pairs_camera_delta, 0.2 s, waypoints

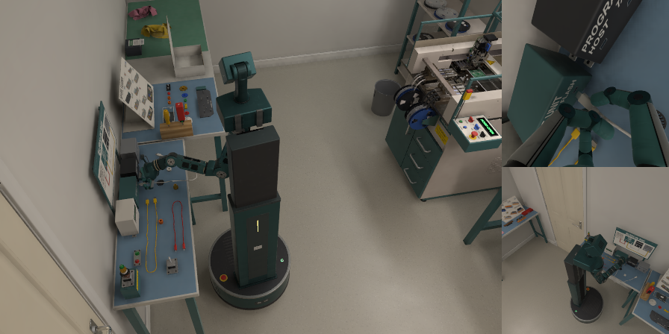R -583 91 2194, -52 63 58, 83 23 50, 27, tips 0 30 106, 15 9 137, -15 9 136. Base. Camera 2606, -1 -66 -75

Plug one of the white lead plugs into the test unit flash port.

position x=-3 y=+1 z=+1 rotation rx=+0.0 ry=+0.3 rz=+0.4 grip=-4 thumb thumb_x=+0 thumb_y=-1 thumb_z=+1 index index_x=-29 index_y=-17 index_z=-30 middle middle_x=+28 middle_y=-16 middle_z=-29 | base forward=+0 left=+0 turn_left=+0.0
